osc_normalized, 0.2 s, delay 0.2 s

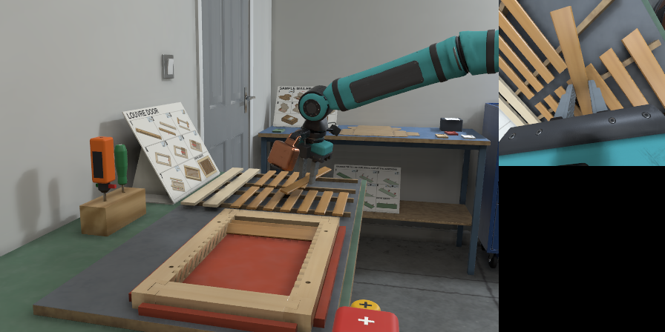R 602 -319 79, 9 -25 -96, -79 57 -22, 25. Camera 662 1038 387, 8 -98 -20, -100 -8 0

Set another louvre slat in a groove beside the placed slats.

[0.069, 0.252, 0.009, -0.093, -0.058, -0.187, 1.00]
